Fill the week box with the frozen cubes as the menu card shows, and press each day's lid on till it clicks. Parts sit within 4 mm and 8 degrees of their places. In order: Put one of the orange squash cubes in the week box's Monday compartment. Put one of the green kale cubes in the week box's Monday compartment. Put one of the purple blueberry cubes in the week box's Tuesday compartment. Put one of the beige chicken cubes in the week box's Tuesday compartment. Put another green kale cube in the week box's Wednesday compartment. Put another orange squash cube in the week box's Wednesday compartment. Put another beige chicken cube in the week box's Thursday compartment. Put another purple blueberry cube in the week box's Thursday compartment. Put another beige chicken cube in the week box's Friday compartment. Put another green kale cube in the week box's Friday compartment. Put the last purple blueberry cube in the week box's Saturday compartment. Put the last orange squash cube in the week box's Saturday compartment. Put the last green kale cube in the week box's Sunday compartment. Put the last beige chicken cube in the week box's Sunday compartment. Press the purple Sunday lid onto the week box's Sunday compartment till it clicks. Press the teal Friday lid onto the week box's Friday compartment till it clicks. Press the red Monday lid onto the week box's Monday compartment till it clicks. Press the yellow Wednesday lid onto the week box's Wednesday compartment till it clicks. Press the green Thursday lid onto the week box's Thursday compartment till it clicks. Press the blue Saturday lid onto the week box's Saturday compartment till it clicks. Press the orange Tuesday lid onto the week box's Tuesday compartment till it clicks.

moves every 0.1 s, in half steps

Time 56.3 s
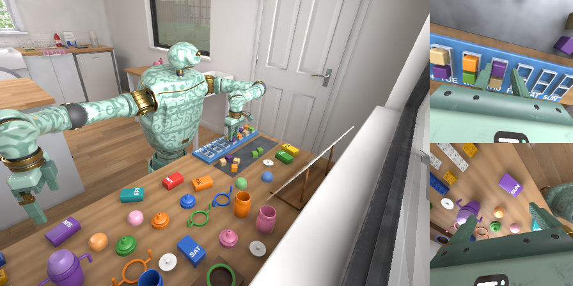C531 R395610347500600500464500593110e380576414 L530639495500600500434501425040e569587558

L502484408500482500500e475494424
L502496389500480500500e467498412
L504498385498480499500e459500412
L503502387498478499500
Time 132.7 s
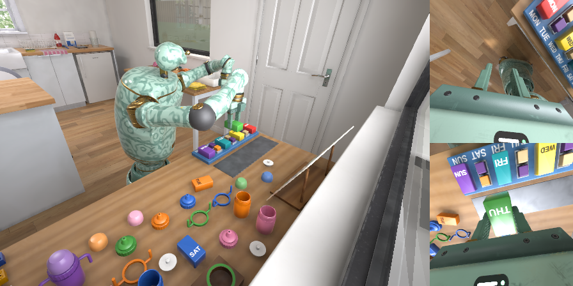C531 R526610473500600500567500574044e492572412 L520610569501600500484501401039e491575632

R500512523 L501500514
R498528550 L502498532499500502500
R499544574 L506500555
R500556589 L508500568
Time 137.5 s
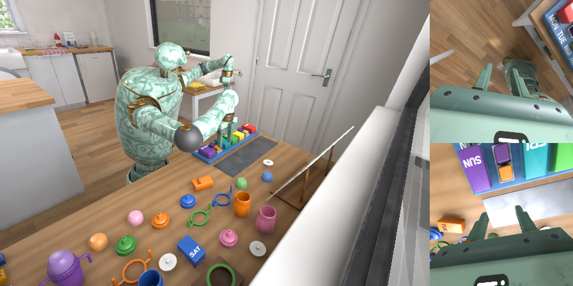C531 R515627457500600500567500574057e482584396 L522610586500600500484500401039e480579640

R470500391
R471500389
R471500389
R470500391
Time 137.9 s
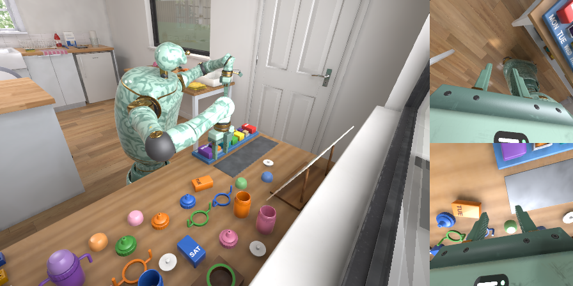C531 R510627433500600500567500574057e463584383 L522610586500600500484500401039e480579640

R470500391
R471502389
R471502389
R471500389
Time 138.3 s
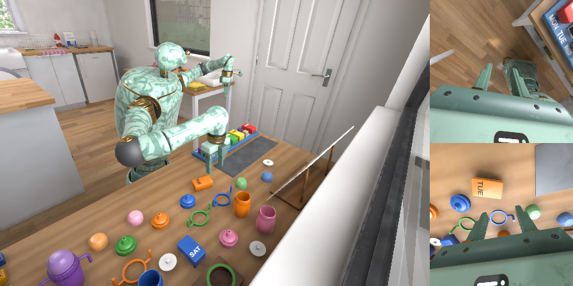C531 R504628409500600501567500574057e444584376 L522610586500600500484500401039e480579640

R471500389
R471500389
R473500390
R472500392
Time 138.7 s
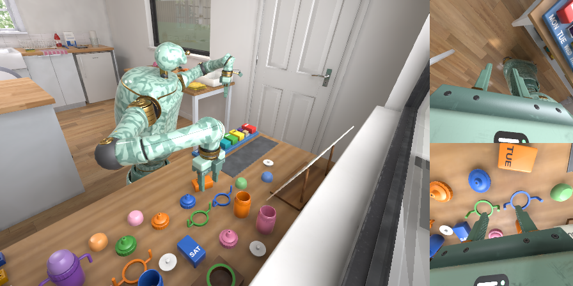C531 R499627386500600501567500574057e430586374 L522610586500600500484500401039e480579640

R471500389
R471502389
R471502389498500499500
R471504389 L500500500
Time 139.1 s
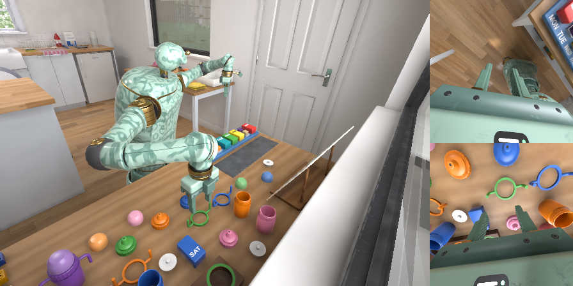C531 R494628365500600501567499574057e423587374 L522610586500600500484500401039e480579640

R472510392
R472526395
R475540406
R485556440
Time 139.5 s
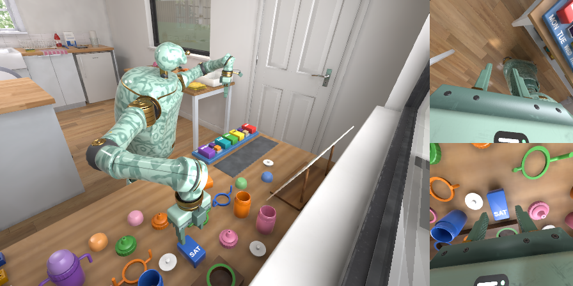C531 R488634342500600501567499574057e424587374 L522610586500600500484500401039e480579640

R496562476
R500542496
hold
hold
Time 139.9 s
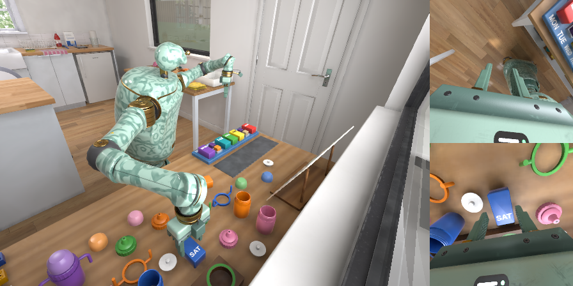C531 R488642340500600500567500574057e424588374 L522610586500600500484500401039e480579640

hold
R500510504
R499524506
R500536504
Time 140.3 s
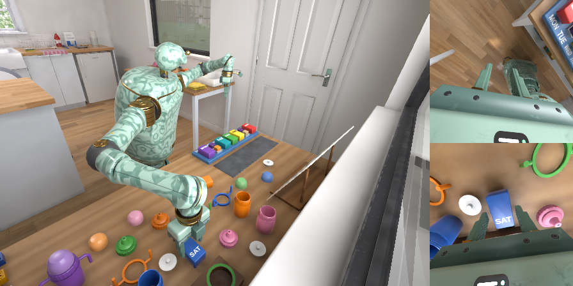C531 R488645341500600500567500574057e423588374 L522610586500600500484500401039e480579640

R499540502
R500526500
R498510499500500500477
hold
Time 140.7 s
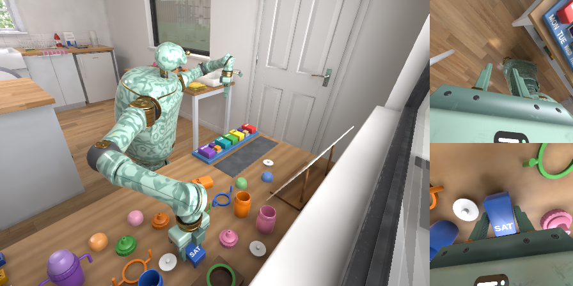C531 R488650341500600500567500574044e424589374 L522610586500600500484500401039e480579640

hold
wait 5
R500492500
R500466500
R499436502
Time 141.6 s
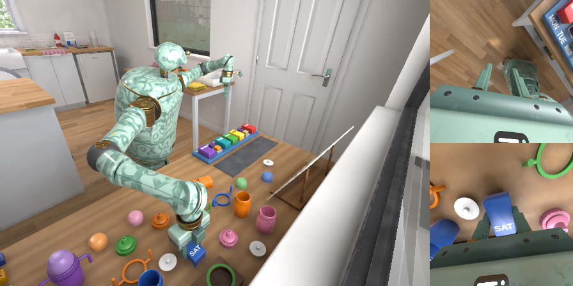C531 R488647341500600500567500574044e424588374 L522610586500600500484500401039e480579640

R498410503
R499400509500496500500
R505416543500482500500
R512442580499464502500
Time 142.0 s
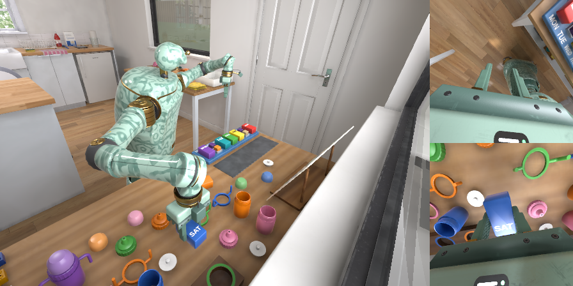C531 R489628345501600500563500578044e423587374 L522610586500600500484500401039e480579640

R515468603499444502500
R514488612502430501500
R515498614502424501500
R515500614502422501500
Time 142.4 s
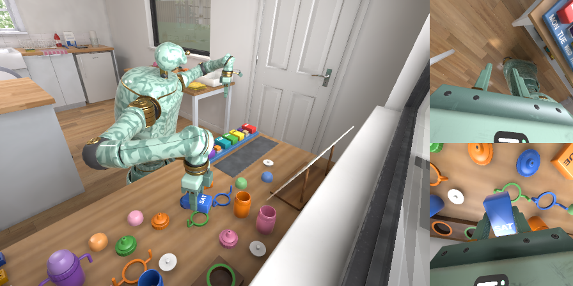C531 R491624365500600499528501596044e421586374 L522610586500600500484500401039e480579640

R516500617502422501500
R516502617502422501500
R515502614502422501500
R515500614502422501500e545490499 Le502500501
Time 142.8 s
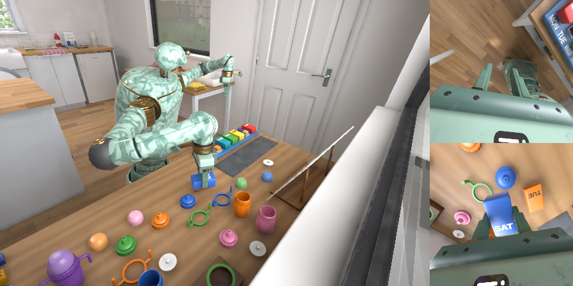C531 R495624392500600499464501593044e427586374 L522610586500600500484500401039e480579640

R516500617502422501500e554486500
R517500615502424501500e568484504
R517502615502422501500
R517500615502422501500
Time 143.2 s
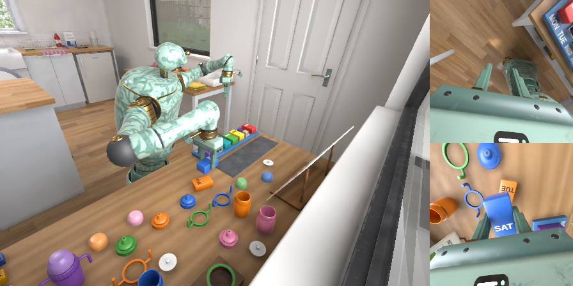C531 R498624416500600499419501559044e441583375 L522610586500600500484500401039e481580640

R514498616503422499500
R514500616503422499500
R514502616502422501500
R514504616502422501500
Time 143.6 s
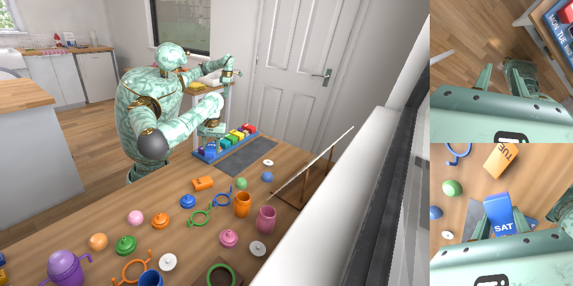C531 R501624441500600499400500505044e461580382 L522610586500600500484500401039e481579640

R514506616502422501500
R514510616502424501500
R515518614502424501500
R515528607502426501500
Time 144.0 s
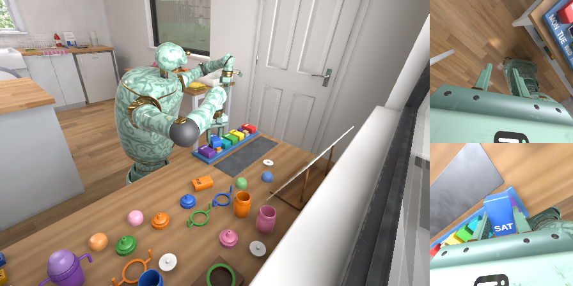C531 R504626465500600499413499451044e482578397 L522610586500600500484500401039e481579640

R509542585503442499500
R504548559503460499500
R501532529503478499500
hold
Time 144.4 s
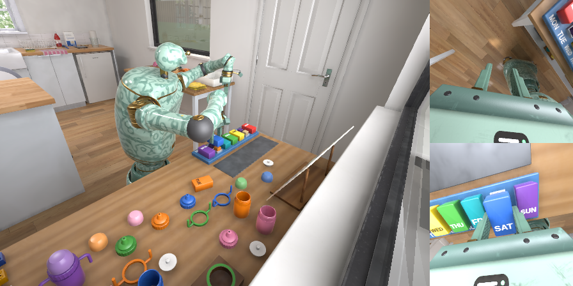C531 R505634478500600500432500426044e491581407 L522610586500600500484500401039e481579640

R499500502500500500500
R499500502
hold
hold
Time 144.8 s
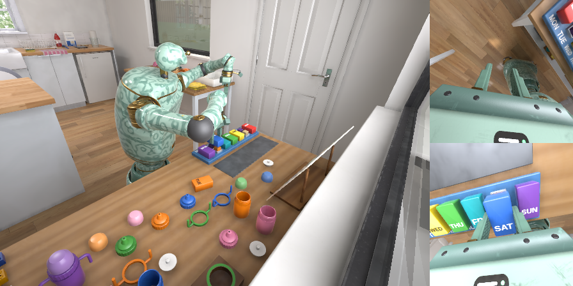C531 R506635478500600500433500426044e491581407 L522610586500600500484500401039e481579640

hold
R498516499
R498534499
R498536499
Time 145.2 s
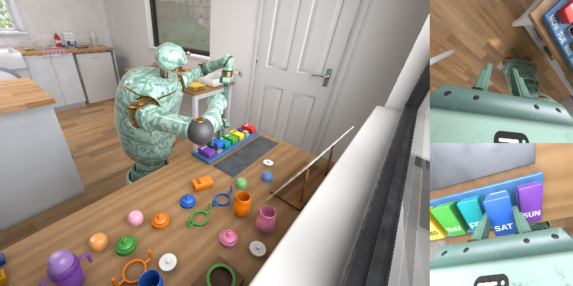C531 R505639478500600500433500426044e491583407 L522610586500600500484500401039e481579640

R500530500
R500526500
R497526501
R497524501
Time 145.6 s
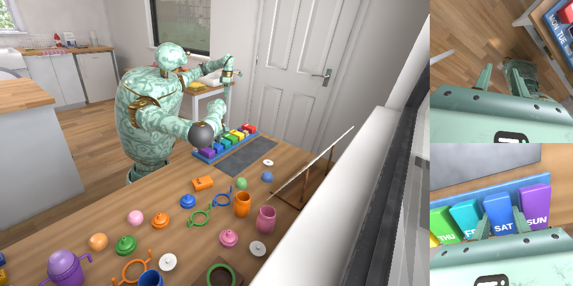C531 R505645478500600500433500426044e491587407 L522610586500600500484500401039e481579640

R500522500
R498522499
hold
hold
hold
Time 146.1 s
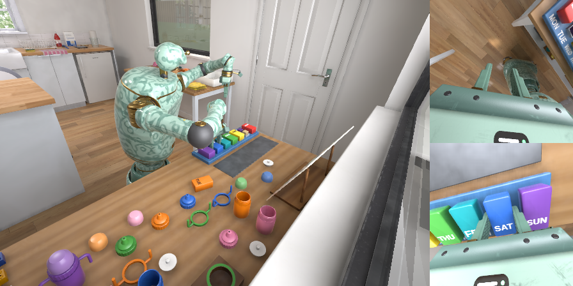C531 R505645478500600500433500426044e491587407 L522610586500600500484500401039e481580640

R498510499
R498502499
R498500499
R498498499501500498510
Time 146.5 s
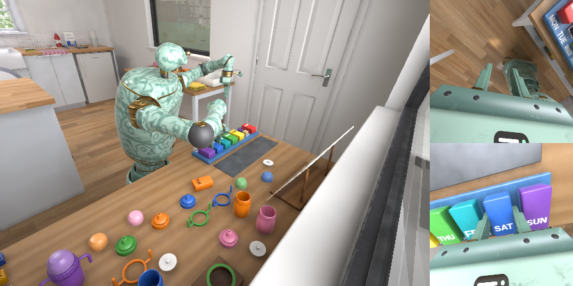C531 R505645478500600500433500426044e491587407 L522610586500600500484500401039e481580640

R498498499501500498507
hold
hold
hold
hold
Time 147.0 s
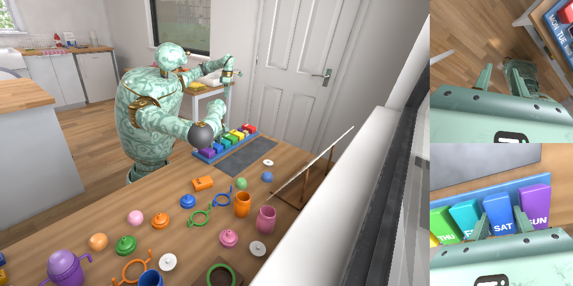C531 R505645478500600500433500426051e491587407 L522610586500600500484500401039e481579640

R499496502
R499476502
R499458495500502500500
R493456470500518500500
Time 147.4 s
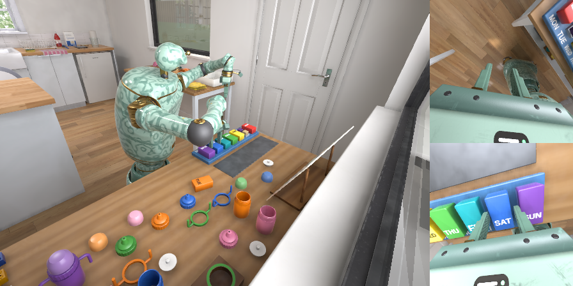C531 R505640478500600500432500426051e491584407 L522610586500600500484500401039e481579640

R487468441500538500500
R481484423500554500500
R480494418499566502506
R480500418499570502500
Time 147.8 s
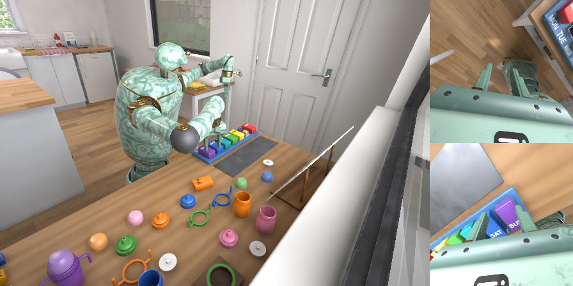C531 R502636461500600500407500463057e479583394 L522610586500600500484500401039e481579640

R481500416500570500500
R481500416500570500500
R481500416499572502500
R480500418499572502500
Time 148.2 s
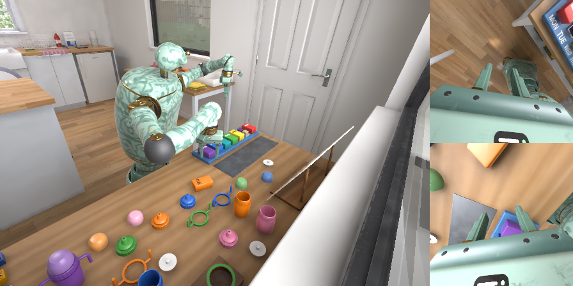C531 R498636442500600501401500516057e462586382 L522610586500600500484500401039e481580640

R481500419498570499500
R482500417498570499500
R481504416499570502500
R481510419499570502500
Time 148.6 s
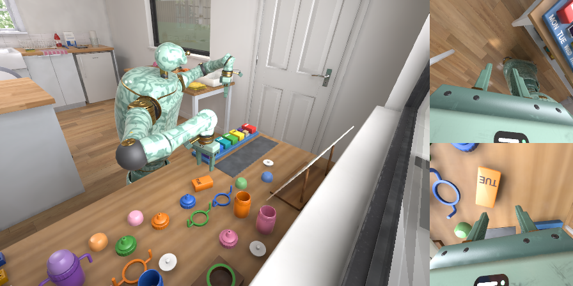C531 R494637424500600500423499564057e443587376 L522610586500600500484500401039e481579640

R483516424500568500500
R487522443498558499500
R492524467498544499500
R497516486500524500500
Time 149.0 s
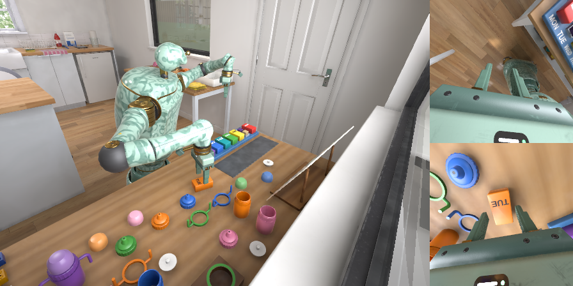C531 R492641414500600500454500589057e432588374 L522610586500600500484500401039e481579640

R499506495500508500500
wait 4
R499498502
hold
R499500502
hold
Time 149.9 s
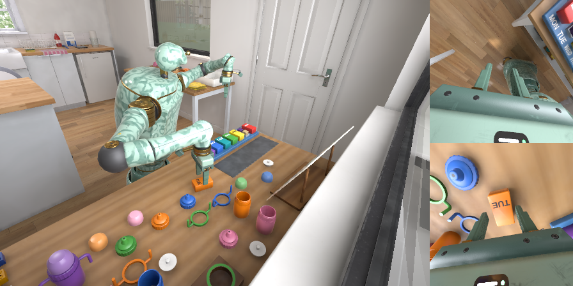C531 R492642413500600500455500589057e431589374 L522610586500600500484500401039e481579640

hold
hold
R501512503
R500526504
R498536503
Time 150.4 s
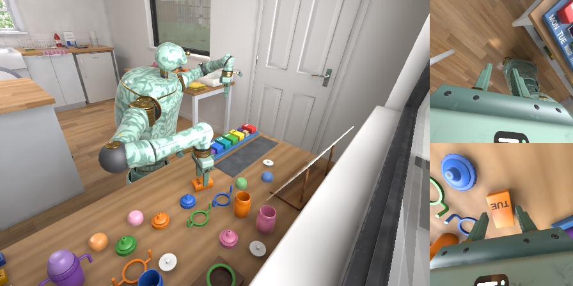C531 R492645414500600500455500589057e432589374 L522610586500600500484500401039e481579640

R497536501
R499522502
R500506500
hold
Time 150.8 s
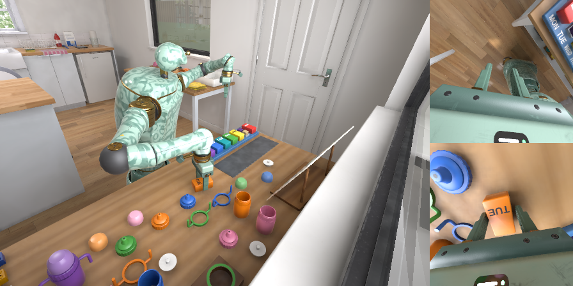C531 R492650414500600500455500589057e432590374 L522610586500600500484500401039e481579640

R498498499500500500477
hold
hold
hold
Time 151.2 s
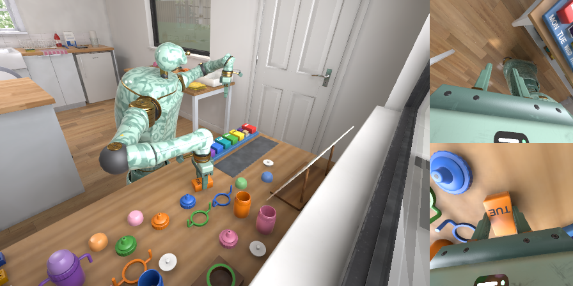C531 R492650414500600500455500589044e432590374 L522610586500600500484500401039e481579640

R500494500
R500470500
R501442505
R511428528500506500500
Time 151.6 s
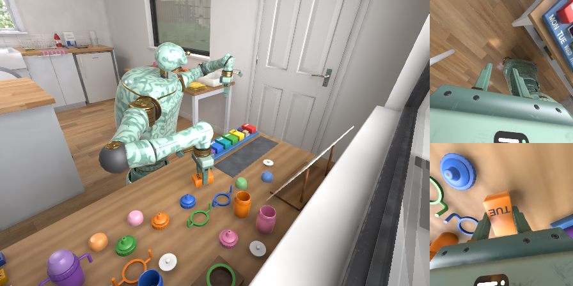C531 R493641415500600500455500589044e432589374 L522610586500600500484500401039e481579640

R525430555500512500500
R540452578499520502500
R547476592500528500500e611494525
R551490598500532500500e615496537
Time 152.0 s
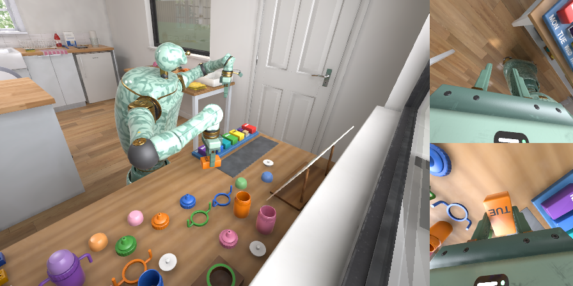C531 R500633430500600499468501595044e451587378 L522610586500600500484500401039e481579640

R549496600501532498500e610502546
R549500600503532499500
R551500598503532499500
R551500598501532498500
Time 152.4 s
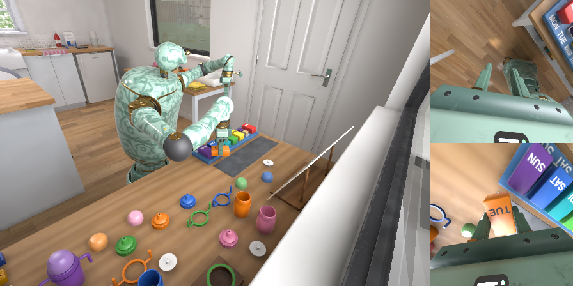C531 R511632451499600500492500600044e474588390 L522610586500600500484500401039e481579640

R549500600501532498500
R551500601501532498500
R552500599501534498500
R551500598501534498500
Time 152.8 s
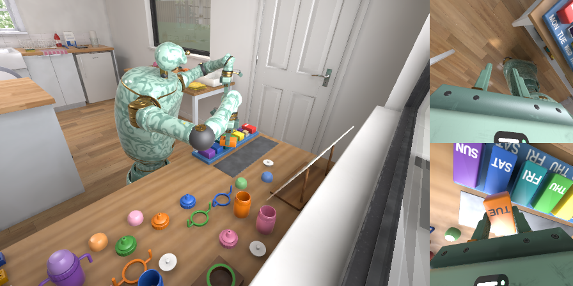C531 R521632473499600499517501599044e492590408 L522610586500600500484500401039e481579640

R551500598501532498500
R552500599501532498500
R552500599501532498500
R551500598501532498500
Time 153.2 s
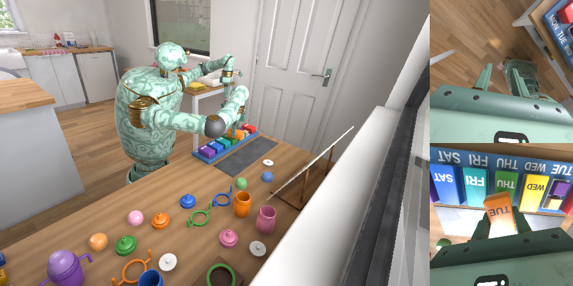C531 R532632495499600500540501592044e502590431 L522610586500600500484500401039e481579640

R553500598501532498500
R553500598501532498500e514502616
R550502595501532498500
R542508581501526498500
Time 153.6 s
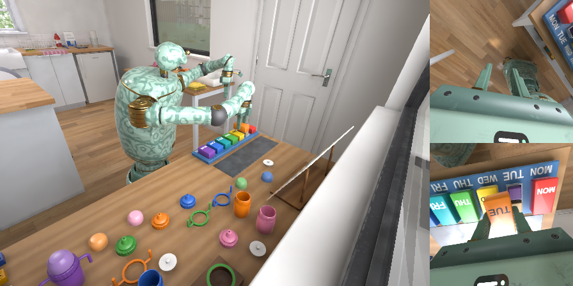C531 R543633519498600500563501578044e505589456 L522610586500600500484500401039e481579640

R534514560500518496500e492490579
R521512531
hold
hold
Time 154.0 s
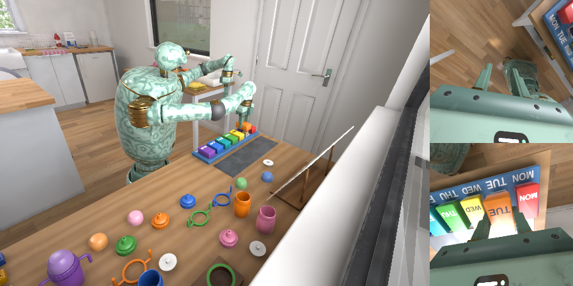C531 R546635525500600500567500574044e504588467 L522610586500600500484500401039e481579640

hold
hold
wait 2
R501498498
hold
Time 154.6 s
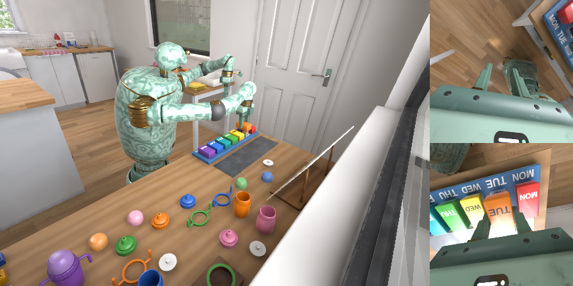C531 R547635525500600500567500574044e504588467 L522610586500600500484500401039e481579640

hold
hold
R496516500500502500500
R496532500
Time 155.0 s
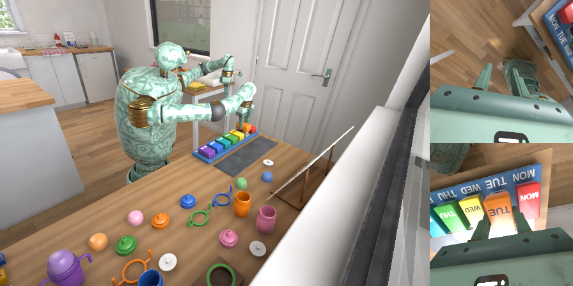C531 R546637525500600500567500574044e504588467 L522610586500600500484500401039e481579640

R498534499
R498530499
R497526501
R497526501
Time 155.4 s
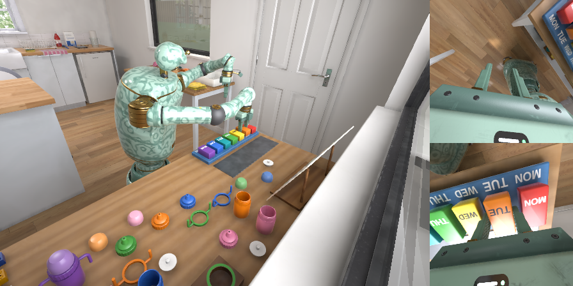C531 R546644525500600500567500574044e504593466 L522610586500600500484500401039e481579640

R498526499
R498522499
R498520499
R498522499
hold
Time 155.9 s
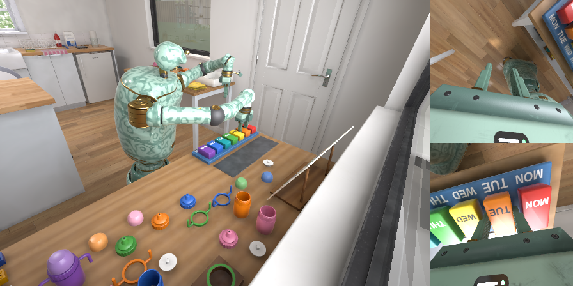C531 R546645525500600500567500574044e504594467 L522610586500600500484500401039e481579640

hold
R498510499
R498502499500500500510
R498498499500500500507
R498498499
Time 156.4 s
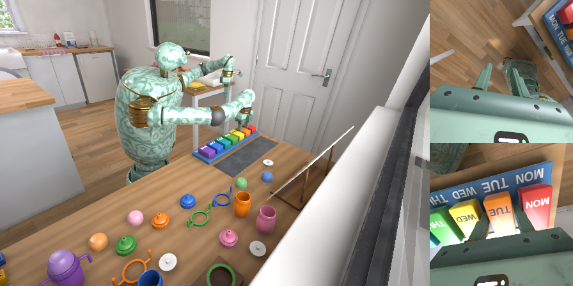C531 R546645525500600500567500574051e504594466 L522610586500600500484500401039e481579640

hold
R498496499
R500482500
R500462500
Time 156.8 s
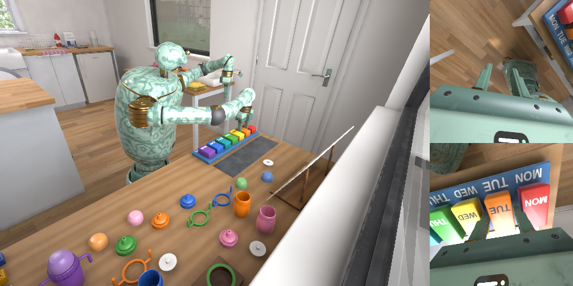C531 R547642525500600500567500574051e504593466 L522610586500600500484500401039e481579640

R497438501
R497420501
R497412501
R498410499500500500540
